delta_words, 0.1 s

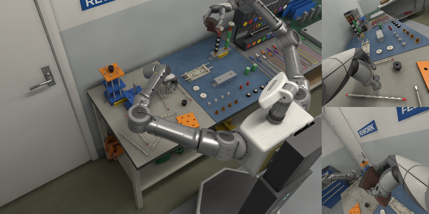R 275 954 1340, -38 54 -75, -89 0 45, 36, tips 13 19 135, 25 73 136, 7 71 136, -11 74 132. L 80 1291 1160, 16 98 -14, -70 1 -72, 9, tips 17 -33 123, 18 -69 124, 7 -47 80, -11 -44 72. Base. Camera 1362, 1 78 63, 100 -1 0

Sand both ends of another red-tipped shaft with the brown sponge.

R right 0 tipaway 0 close 15t501509500i500497499m500497499r500498500 L left 27 down 14 away 6 cw 10 tipleft 1 close 1t500500501i500501500m500500500r500500500 B500500500
